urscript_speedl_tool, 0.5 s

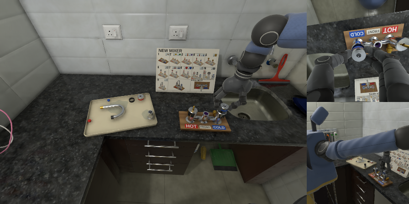R 364 482 467, -1 100 1, -97 -1 24, 30, tips 0 -27 175, 15 26 177, -15 26 177. Base. Head -6 44. Camera 621, 0 69 72, 100 0 0

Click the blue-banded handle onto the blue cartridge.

speedl(in_tool([-0.002, -0.001, 0.001, 0.00, 0.00, 0.00]), a=5)
rq_move(231)
set_thumb([0.000, 0.000, 0.000])
set_index([0.000, 0.000, 0.000])
set_middle([0.000, 0.000, 0.000])
set_base([0.000, 0.000, 0.000])
set_head([0.00, 0.00])
